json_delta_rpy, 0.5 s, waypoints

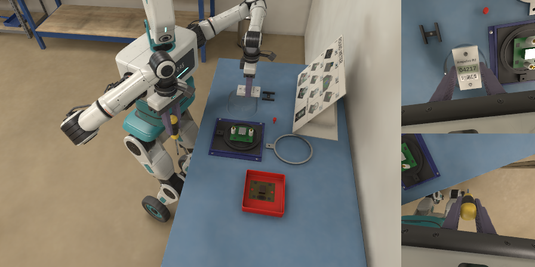R 320 -270 288, 0 0 -100, -11 -99 0, 29. L 362 204 129, 0 1 -100, 39 -92 -1, 53. Base. Camera 829 -788 1057, -40 53 -75, 82 56 -5

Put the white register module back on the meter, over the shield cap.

{"right": {"position": {"x": 0.0, "y": 0.1, "z": 0.2}, "rotation": {"roll": 0.1, "pitch": 0.0, "yaw": 0.0}, "grip": 0.00}, "left": {"position": {"x": 52.5, "y": -133.3, "z": -16.8}, "rotation": {"roll": -0.6, "pitch": -0.3, "yaw": 0.0}, "grip": 0.34}}
